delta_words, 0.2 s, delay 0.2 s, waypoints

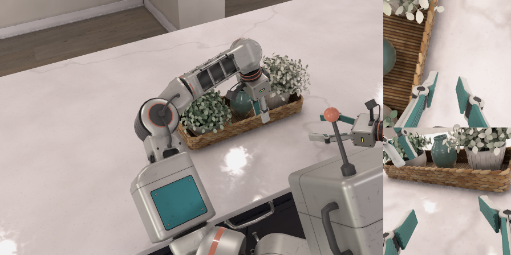R 387 869 948, -79 34 51, 54 0 84, 100. L 196 820 968, 26 96 12, 43 0 -90, 32. Camera 943, -3 67 74, 100 4 0

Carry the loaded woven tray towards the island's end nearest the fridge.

R down 2 away 2 tipaway 0 L left 10 down 5 away 11 tipaway 0
